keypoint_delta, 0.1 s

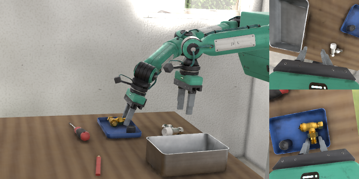R -7 539 1691, -33 94 -8, -28 -2 96, 32. L 193 411 1463, -4 100 -1, -39 0 92, 50. Camera 558, 1 24 97, 100 -6 0

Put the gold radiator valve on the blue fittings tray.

R500495500500499499500499499 L500500500500500500500500500
